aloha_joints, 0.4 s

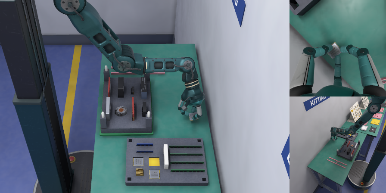R joints -8 24 60 -39 -71 -104, 542 0 43, 1 0 -100, -51 86 -1, 26, tips 0 -25 152, 14 8 149, -20 11 151. Torso joints 817. Base. Camera 317 -1189 1351, 1 70 -71, 100 0 1
[-0.143, 0.419, 1.054, -0.681, -1.237, -1.813, 0.18, 0.000, -0.025, 0.152, 0.014, 0.008, 0.149, -0.020, 0.011, 0.151, 0.817, 0.000, 0.000, 0.000]

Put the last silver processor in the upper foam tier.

[-0.050, 0.321, 1.409, -0.643, -1.444, -2.080, 0.08, 0.000, -0.018, 0.150, 0.014, 0.008, 0.149, -0.013, 0.007, 0.148, 0.817, 0.000, 0.000, 0.000]
